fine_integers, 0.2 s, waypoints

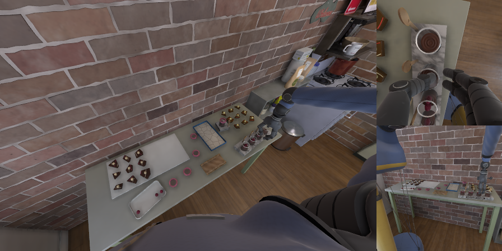R 604 -696 84, -1 0 -100, -91 -42 1, 14, tips 0 -19 177, 15 17 178, -15 18 178. Base. Camera 132 -26 883, 64 -12 -76, -19 -98 -1
60361,-69632,8376,26430,-16879,-44,1443,0,-1913,17684,1517,1744,17782,-1517,1816,17807,0,0,0

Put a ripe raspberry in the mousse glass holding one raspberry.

60174,-69333,10746,26457,-16843,-14,1453,0,-1899,17685,1517,1721,17782,-1517,1827,17802,-1,1,-3
